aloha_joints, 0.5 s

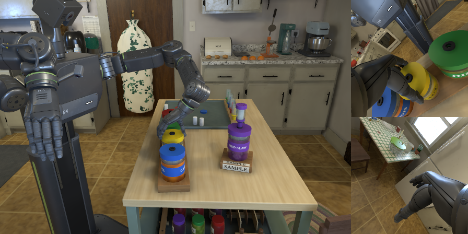R joints 157 54 -140 118 86 -81 88, 477 -309 1185, 0 0 -100, 79 -62 0, 81, tips 13 -10 103, 18 89 104, 3 90 105, -11 90 102, -24 88 86. L joints 105 39 -119 89 139 -81 -110, 453 162 990, 1 0 -100, 83 56 1, 81, tips 11 8 104, 18 -89 104, 3 -88 105, -11 -84 103, -23 -84 88. Torso joints 746. Base. Camera 957 -577 1447, -51 77 -39, 84 54 -2
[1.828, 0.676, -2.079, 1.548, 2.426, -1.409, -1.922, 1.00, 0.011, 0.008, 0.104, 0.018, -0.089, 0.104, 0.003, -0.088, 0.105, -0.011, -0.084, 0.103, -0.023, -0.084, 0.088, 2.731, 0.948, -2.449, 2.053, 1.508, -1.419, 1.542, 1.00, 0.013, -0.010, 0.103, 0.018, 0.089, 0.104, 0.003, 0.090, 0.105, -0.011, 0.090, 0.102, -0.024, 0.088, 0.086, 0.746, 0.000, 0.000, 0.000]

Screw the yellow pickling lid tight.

[1.835, 0.674, -2.084, 1.546, 2.432, -1.413, -1.926, 0.99, 0.012, 0.010, 0.103, 0.018, -0.091, 0.103, 0.003, -0.091, 0.105, -0.011, -0.087, 0.102, -0.023, -0.087, 0.086, 2.732, 0.948, -2.449, 2.053, 1.509, -1.419, 1.542, 1.00, 0.013, -0.010, 0.103, 0.018, 0.089, 0.104, 0.003, 0.090, 0.105, -0.011, 0.090, 0.102, -0.024, 0.088, 0.086, 0.746, 0.000, 0.000, 0.000]
